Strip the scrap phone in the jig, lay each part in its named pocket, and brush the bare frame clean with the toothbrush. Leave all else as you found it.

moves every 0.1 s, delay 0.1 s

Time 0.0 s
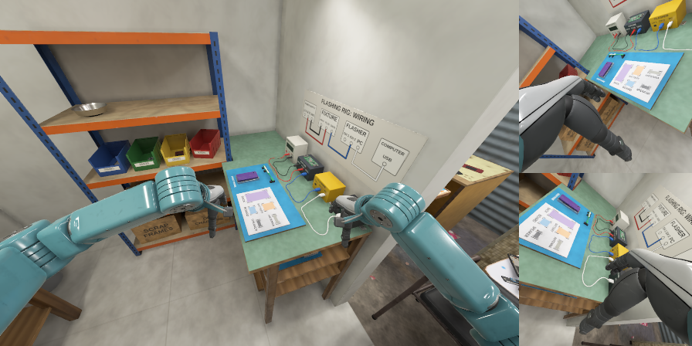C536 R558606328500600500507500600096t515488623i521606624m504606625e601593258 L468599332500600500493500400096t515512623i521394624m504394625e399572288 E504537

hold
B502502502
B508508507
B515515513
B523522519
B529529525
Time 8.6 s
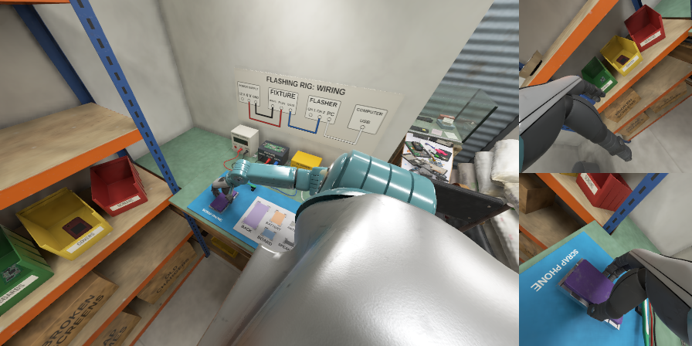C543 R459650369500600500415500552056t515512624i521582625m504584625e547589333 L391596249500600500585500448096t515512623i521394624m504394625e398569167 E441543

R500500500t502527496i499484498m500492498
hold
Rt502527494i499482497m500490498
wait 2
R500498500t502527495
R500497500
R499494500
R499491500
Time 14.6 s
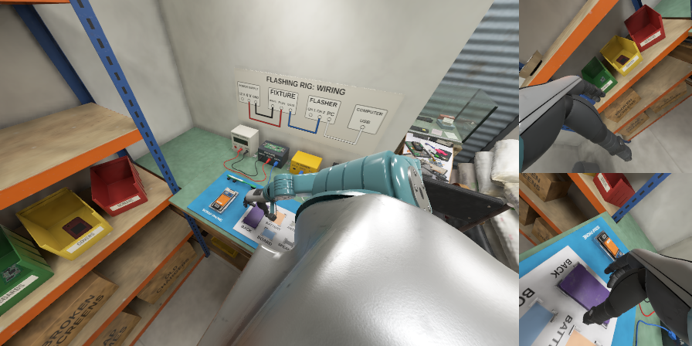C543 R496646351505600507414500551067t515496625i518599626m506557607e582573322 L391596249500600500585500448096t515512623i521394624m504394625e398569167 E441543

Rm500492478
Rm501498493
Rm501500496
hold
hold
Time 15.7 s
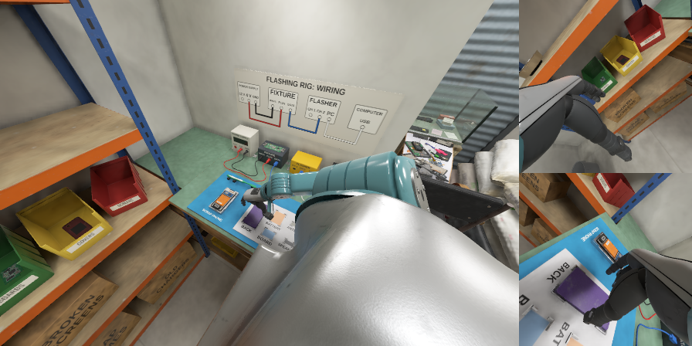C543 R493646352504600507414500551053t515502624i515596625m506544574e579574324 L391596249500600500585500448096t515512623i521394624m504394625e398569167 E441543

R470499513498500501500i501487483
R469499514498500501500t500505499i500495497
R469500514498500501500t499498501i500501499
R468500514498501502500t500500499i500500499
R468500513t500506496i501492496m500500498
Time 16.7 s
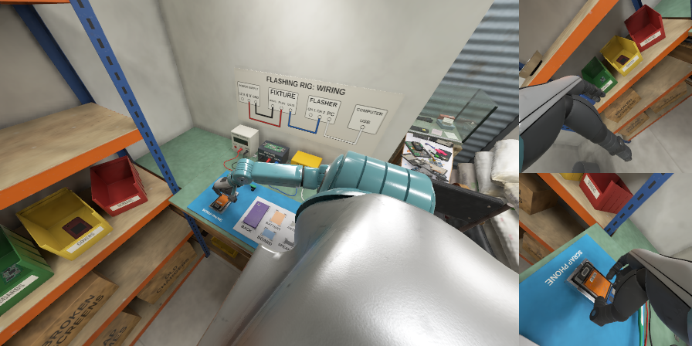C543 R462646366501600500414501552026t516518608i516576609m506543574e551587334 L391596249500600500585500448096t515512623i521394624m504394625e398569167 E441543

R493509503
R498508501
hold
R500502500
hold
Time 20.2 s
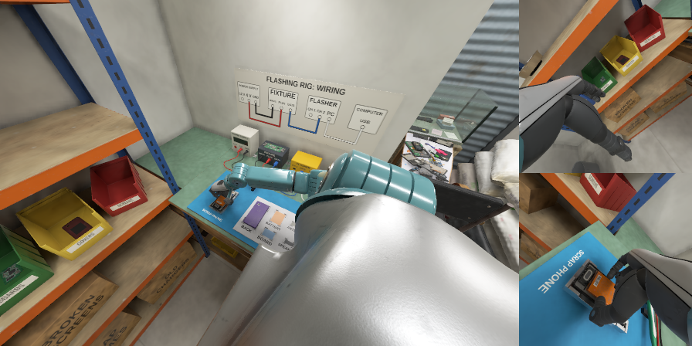C543 R458651367500600500414500551024t516520606i517574607m506544564e547590332 L391596249500600500585500448096t515512623i521394624m504394625e398569167 E441543

R513490496m500501499
R526491492
R540495487
R549499483
R552501482
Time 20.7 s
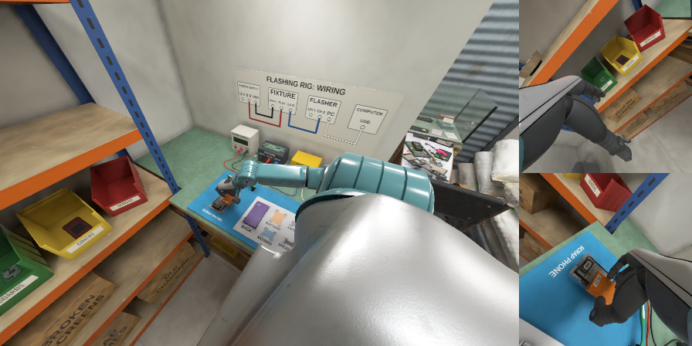C543 R469647364500600500414500551024t516520606i517574607m506545563e558584333 L391596249500600500585500448096t515512623i521394624m504394625e398569167 E441543

R552500482
R552500482
R552501482
R553502481
R552502482
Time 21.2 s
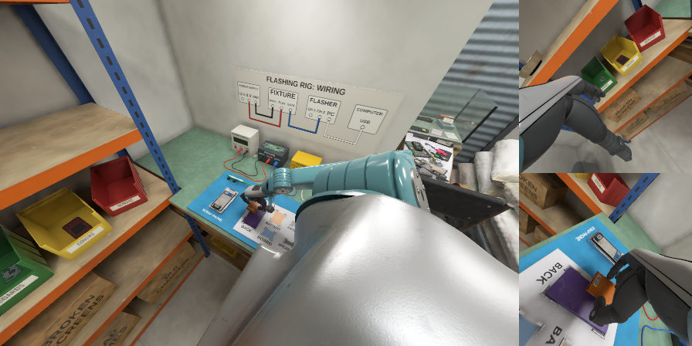C543 R496647354499600500414499551024t516520606i517574607m506545563e581569326 L391596249500600500585500448096t515512623i521394624m504394625e398569167 E441543

R546503485
R536506488e520491473
R523512492e511502479
R512514496
hold
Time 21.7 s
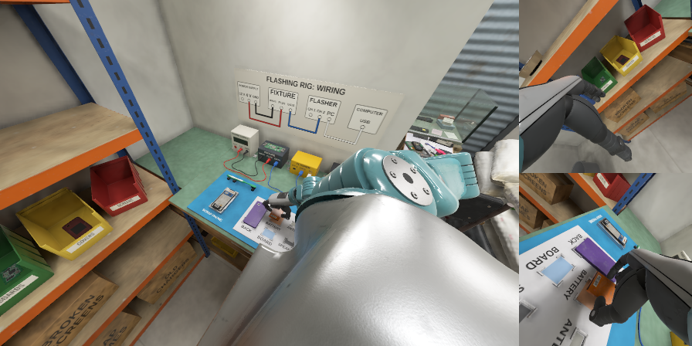C543 R517651347500600500414500551024t516520606i517574607m506545563e594563311 L391596249500600500585500448096t515512623i521394624m504394625e398569167 E441543

R501503500
hold
hold
R500504500
R499507500
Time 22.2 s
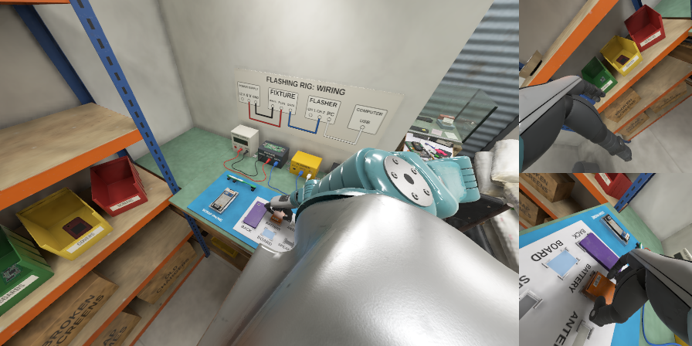C543 R518652347500600500414500551024t516520606i517574607m506545563e593563311 L391596249500600500585500448096t515512623i521394624m504394625e398569167 E441543

R499508499
R500506500
R501504500
hold
hold
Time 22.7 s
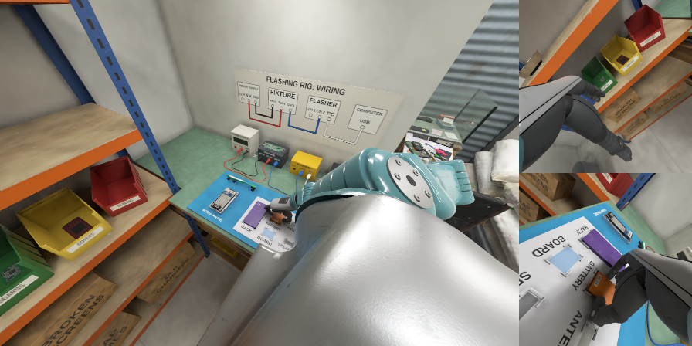C543 R518656347500600500414500551024t516520606i517574607m506545563e593565311 L391596249500600500585500448096t515512623i521394624m504394625e398569167 E441543

hold
Rt500502499i500497499
Rt501500500i500499500
R500499500t499499500i500501500
Rt498498500i500502500
Rt499497501i500503500
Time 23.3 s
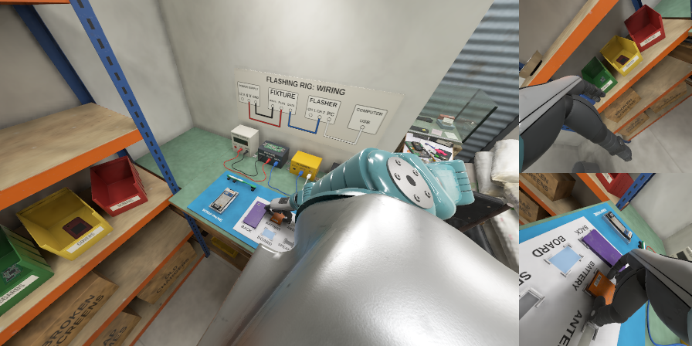C543 R518655347500600500414500551025t516519607i517574607m506545563e593565311 L391596249500600500585500448096t515512623i521394624m504394625e398569167 E441543

Rt500496502i499505502m500499505
Rt500496502m500498507
Rm500498508
Rm500500506
Rm500501504
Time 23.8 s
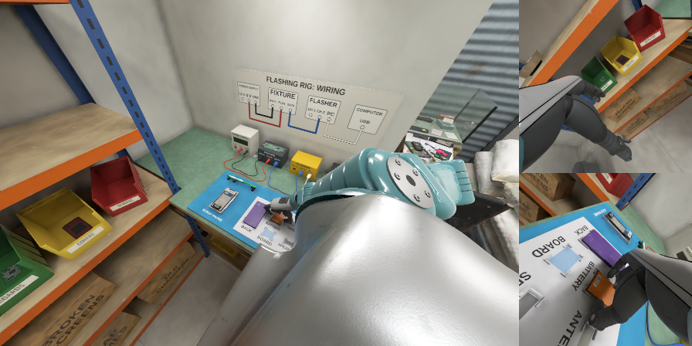C543 R518655347500600500414500551031t515514609i516579609m506543569e593565311 L391596249500600500585500448096t515512623i521394624m504394625e398569167 E441543

Rm500501503
R500499500
R500496500
R500493500
R498489501
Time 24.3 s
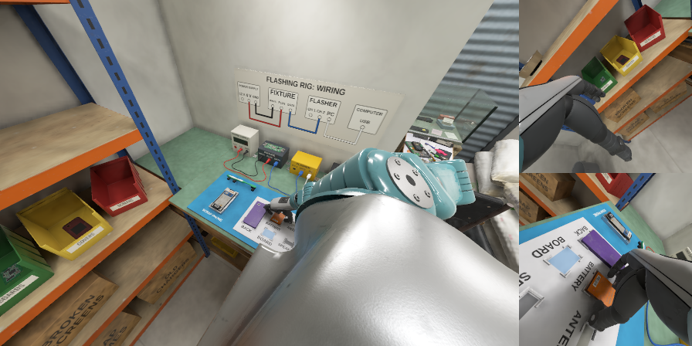C543 R518654347500600500414500551032t515514609i516579609m506543574e593564311 L391596249500600500585500448096t515512623i521394624m504394625e398569167 E441543

R493483504
R483484510e495505506
R469491519
R458497526
R454500528
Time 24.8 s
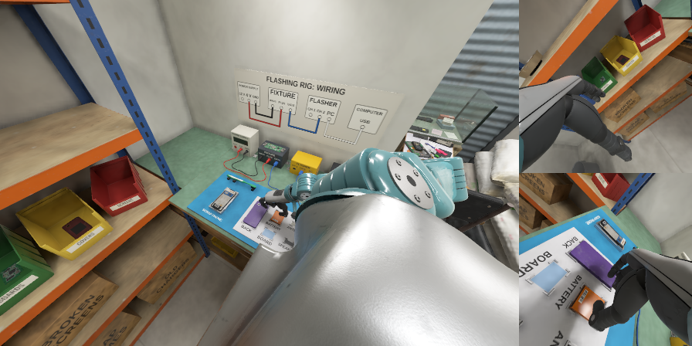C543 R511648351500600500414500551032t515514609i516579609m506543574e590566315 L391596249500600500585500448096t515512623i521394624m504394625e398569168 E441543

R454500529
R454499529
R453499529
R453499529
R454499528
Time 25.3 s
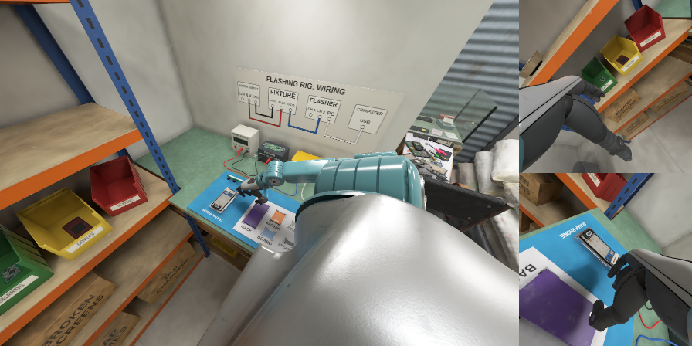C543 R484648368501600500414501551032t515514609i516579609m506543574e566576334 L391596249500600500585500448096t515512623i521394624m504394625e398569167 E441543

R456499526
R463500521
R474504515
R486506508
hold
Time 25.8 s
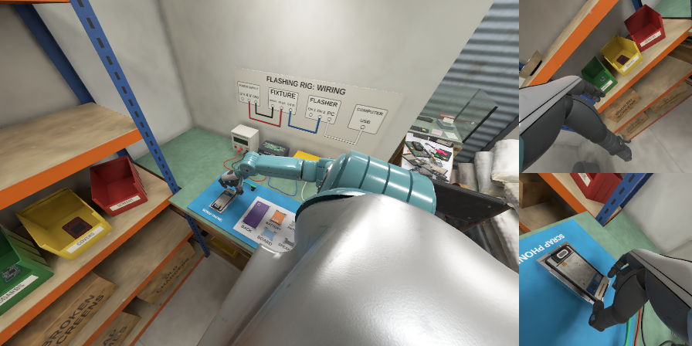C543 R466649379501600499414501551032t515514609i516579609m506543574e549584336 L391596249500600500585500448096t515512623i521394624m504394625e398569167 E441543

R499501501
hold
hold
R500504500500501500500
R500507500499501499500
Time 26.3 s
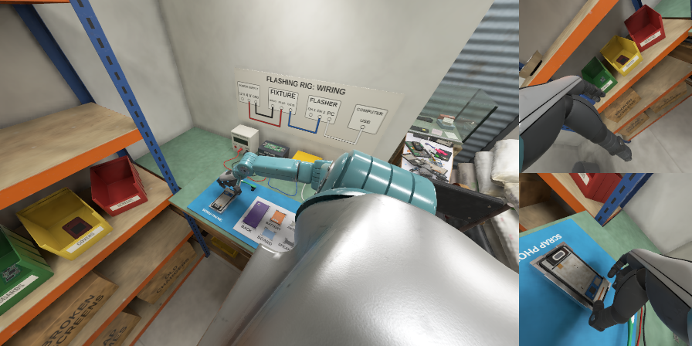C543 R465651379500600500414500552032t515514609i516579609m506543574e549585336 L391596249500600500585500448096t515512623i521394624m504394625e398569167 E441543

R500505500
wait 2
Rt501503498i500498498
Rt501505498i500495498
hold
Rt500499500i501495500
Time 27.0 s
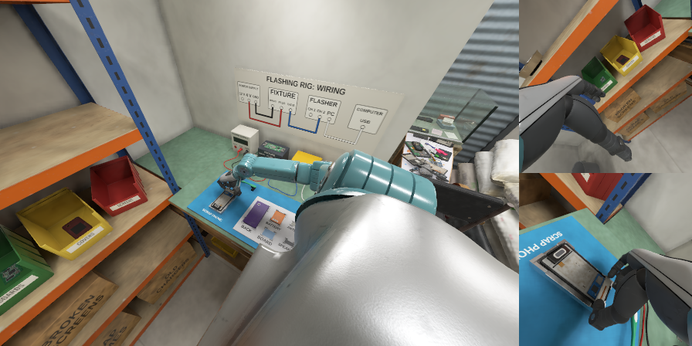C543 R465652379501600499415502552029t516516607i516576608m506543574e548585336 L391596249500600500585500448096t515512623i521394624m504394625e398569167 E441543

Rt500502499i500498499
Rt501507498i501494498m500500498
Rt501512497i502491496m500500497
Rt501513497i502489496m500500497
Ri502488496m500500497
Rm500500497
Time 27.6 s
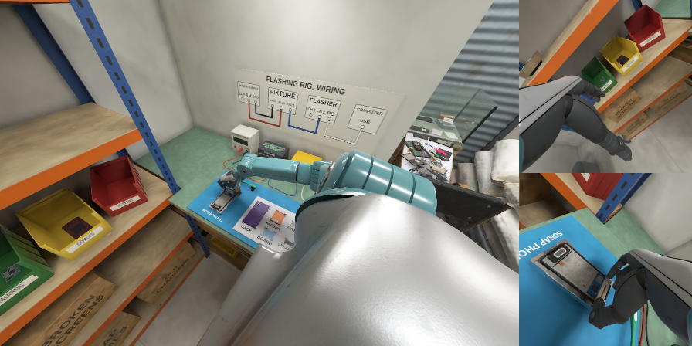C543 R465652379501600499415502552028t516517608i517576608m506544571e548585336 L391596249500600500585500448096t515512623i521394624m504394625e398569167 E441543

Rm500500497
Rm500500497
R499501500
Rm500500497
hold
Rm500500497
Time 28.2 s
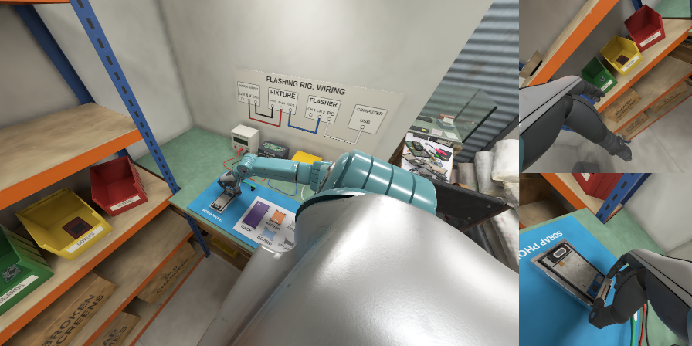C543 R465652379501600499415502552028t516517608i517576608m506544565e548585336 L391596249500600500585500448096t515512623i521394624m504394625e398569168 E441543

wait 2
R499500500m500501499
R499499500
R499498500
R499497500
R499495500
R499492500
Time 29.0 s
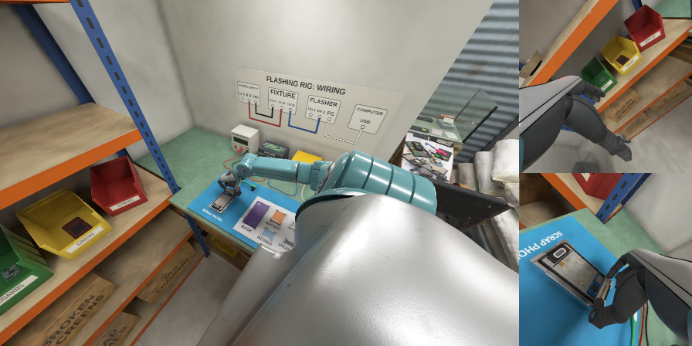C543 R465651379501600499415502552028t516517608i517576608m506545563e548585336 L391596249500600500585500448096t515512623i521394624m504394625e398569167 E441543

R500492500
R502493499
R511495494
R522498488
R533500481
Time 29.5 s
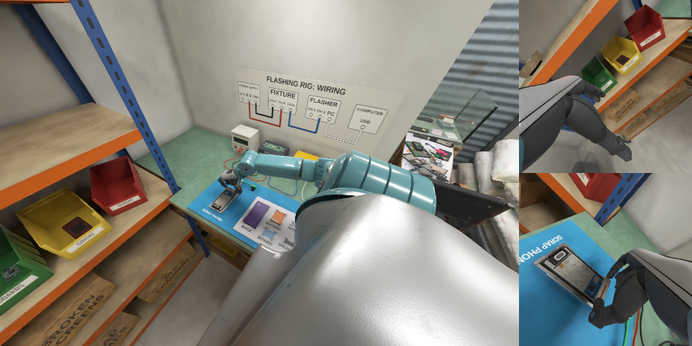C543 R470648377501600499415501552028t517517608i517576608m506545563e554582336 L391596249500600500585500448096t515512623i521394624m504394625e398569167 E441543

R541500476
R545500473e543477489
R545500473
R545501473500500500500
R545501472
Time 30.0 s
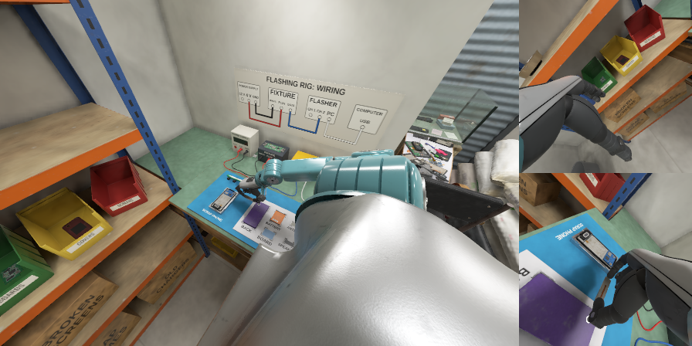C543 R492647363500600500415500552028t517517608i517576608m506545563e576570330 L391596249500600500585500448096t515512623i521394624m504394625e398569167 E441543

R546502472500500500500
R547501473
R547501473e532486462
R546501473e530490455
R546501474e527492449
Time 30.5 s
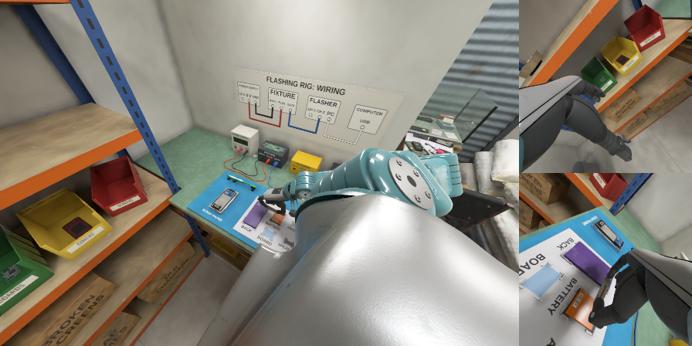C543 R514648350500600500415500552028t517517608i517576608m506545563e591564316 L391596249500600500585500448096t515512623i521394624m504394625e398569167 E441543

R545501474500500500500e521501438
R539502477e514507436
R532504480e505511444
R521510487e499512463
R511514494e496513480
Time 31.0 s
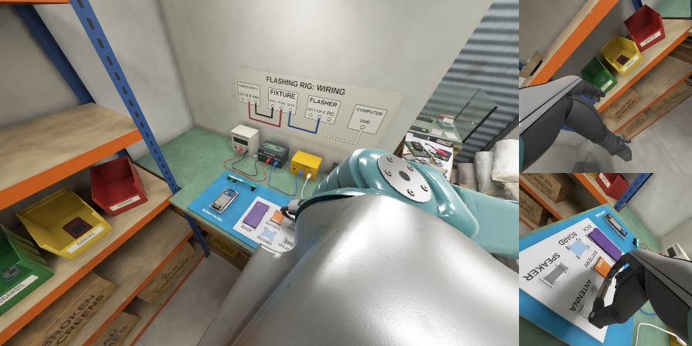C543 R535649338499600500415499552028t517517608i517576608m506545563e600566282 L391596249500600500585500448096t515512623i521394624m504394625e398569168 E441543

R504510498e496510492
R501504499e498505496
hold
hold
R500503500
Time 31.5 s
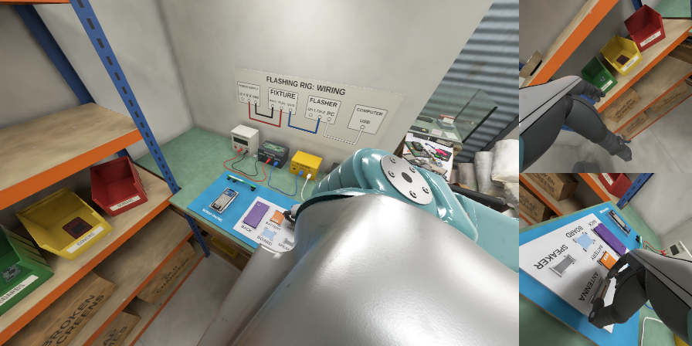C543 R536652337500600500415500552028t517517608i517576608m506545563e599569280 L391596249500600500585500448096t515512623i521394624m504394625e398569167 E441543

R501506500e497506497
R501506500e496509493
R501505500e497507494
R500503500500499500500e498505497
Re499502499
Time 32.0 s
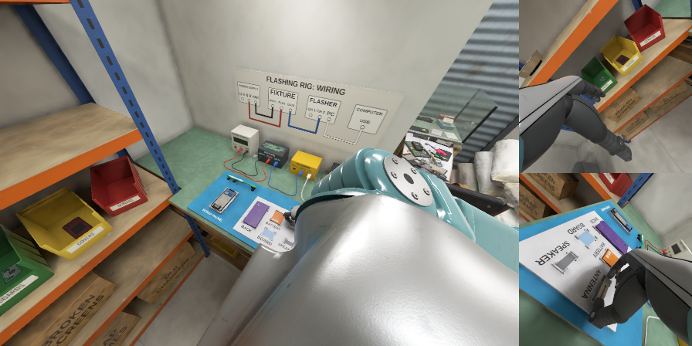C543 R536655337500600500415500552028t517517608i517576608m506545563e597571278 L391596249500600500585500448096t515512623i521394624m504394625e398569167 E441543

hold
hold
hold
R501500500e498504495
hold
hold
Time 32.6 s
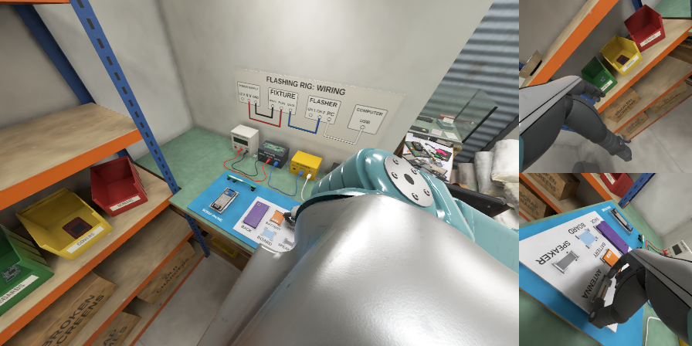C543 R536655337500600500414500551028t517517608i517576608m506545563e597572277 L391596249500600500585500448096t515512623i521394624m504394625e398569167 E441543

hold
hold
Rt500507498i501494498
Rt501500500i500499500e497505495
Rt500499500i500501500
Rt500498501i500502500
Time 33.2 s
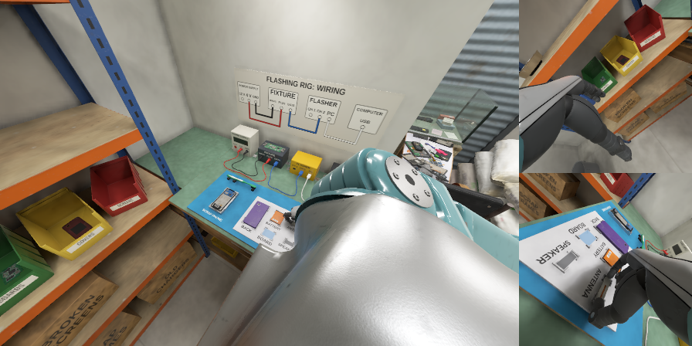C543 R536655337500600500414500551029t517516608i517576608m506545563e596574275 L391596249500600500585500448096t515512623i521394624m504394625e398569167 E441543

Rt499498501
Rt499499500i499502500m500499505
R500499500
R500498500e497504495
R500496500t500500499m500500503e496506492
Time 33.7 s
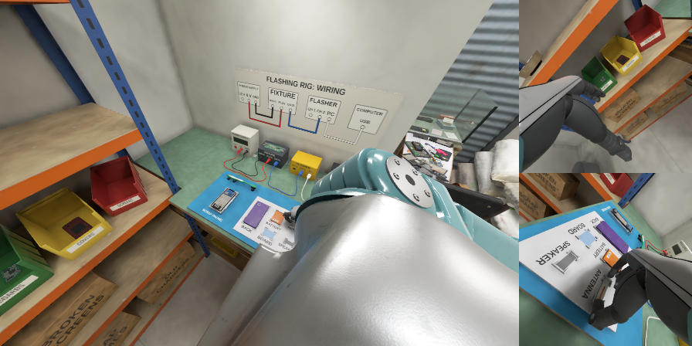C543 R537654337500600500414500551031t516515608i516578608m506544567e596574275 L391596249500600500585500448096t515512623i521394624m504394625e398569167 E441543

R500494500m500500504e497504492
R497490501m500500505e496506492
R492484504m500500504e494509493
R481486510m500500503e487521499
R468493518e482529513
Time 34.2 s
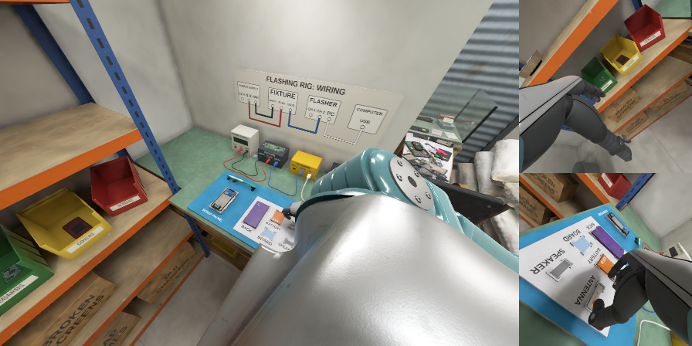C543 R533648339500600500414500551030t516515607i516578608m506543573e592580271 L391596249500600500585500448096t515512623i521394624m504394625e398569168 E441543

R459498524e478532526
R455499526e478528534
R454500525e478522539
R454500525
R454500525
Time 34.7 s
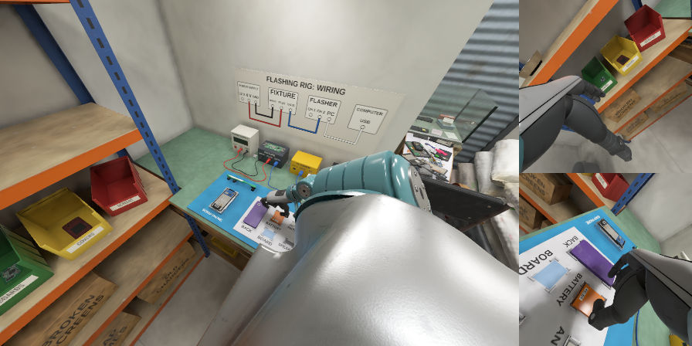C543 R512648351500600500414500551031t516515607i516578608m506543574e582592285 L391596249500600500585500448096t515512623i521394624m504394625e398569167 E441543

R454499525
R454499525
R454499526
R454500526
R454500525
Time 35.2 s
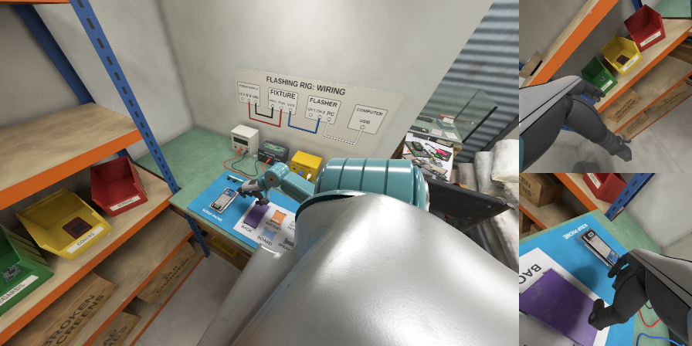C543 R487648364500600500414500551031t516515607i516578608m506543574e564601305 L391596249500600500585500448096t515512623i521394624m504394625e398569167 E441543

R456499524e456506523
R459499522
R466502517
R477506512
R487507507
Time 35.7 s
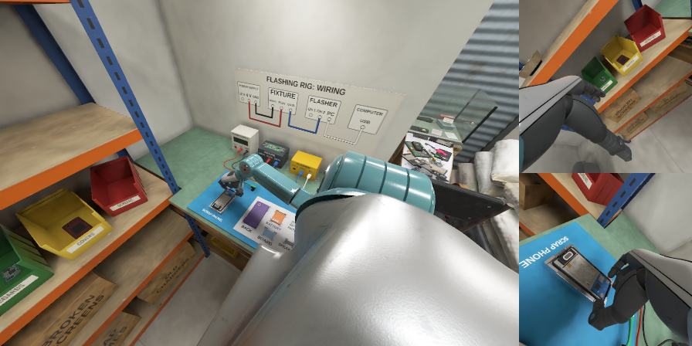C543 R467649376500600500414500551031t516515607i516578608m506543574e543603317 L391596249500600500585500448096t515512623i521394624m504394625e398569167 E441543

hold
hold
hold
hold
R500501500
R500506501500501500500
